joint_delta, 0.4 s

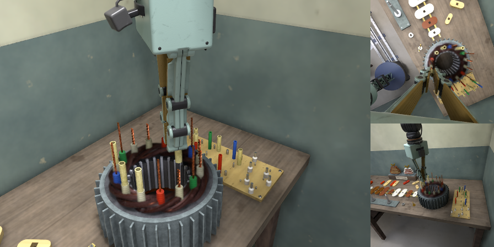R joints 1 31 107 -1 42 -55, 757 -11 268, 1 -1 -100, 82 -57 1, 11. Torso joints 166. Camera 467 335 565, 52 -67 -52, -79 -61 -1

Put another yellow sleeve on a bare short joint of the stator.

R501506502512496488499
